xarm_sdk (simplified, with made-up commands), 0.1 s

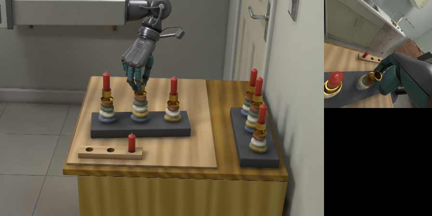R 762 -50 959, 0 0 -100, -64 -77 0, 19, tips 14 30 121, 23 65 122, 7 64 123, -8 29 64, -17 31 56. Base. Camera 639 -1483 1667, 12 87 -48, 99 -12 3
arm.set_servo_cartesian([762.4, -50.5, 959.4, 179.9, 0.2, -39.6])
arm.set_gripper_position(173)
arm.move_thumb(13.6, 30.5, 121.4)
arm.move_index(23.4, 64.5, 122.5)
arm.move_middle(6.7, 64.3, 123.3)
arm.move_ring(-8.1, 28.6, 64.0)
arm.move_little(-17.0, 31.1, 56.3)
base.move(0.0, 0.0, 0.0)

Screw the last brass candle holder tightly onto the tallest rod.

arm.set_servo_cartesian([763.1, -51.4, 960.5, 179.9, 0.1, -38.6])
arm.set_gripper_position(37)
arm.move_thumb(19.6, 50.5, 113.4)
arm.move_index(22.4, 55.5, 119.5)
arm.move_middle(5.7, 51.3, 117.3)
arm.move_ring(-8.7, 28.8, 62.6)
arm.move_little(-16.7, 31.2, 57.5)
base.move(-0.1, 0.0, 0.0)
